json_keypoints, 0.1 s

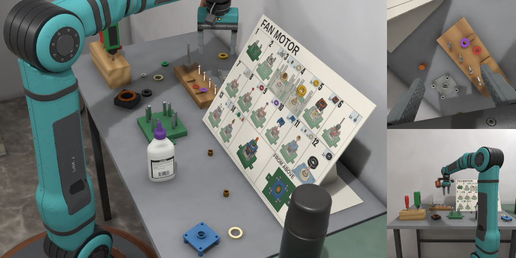R 625 104 165, 0 -1 -100, -73 68 -1, 79. Camera -248 -828 889, 50 60 -62, 77 -64 0
{"arm": {"points": [624.7, 105.0, 284.5, 661.1, 70.5, 164.8, 588.4, 137.7, 164.3]}}

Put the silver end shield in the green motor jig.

{"arm": {"points": [671.5, 128.7, 245.1, 712.9, 100.6, 125.3, 630.1, 154.9, 124.9]}}
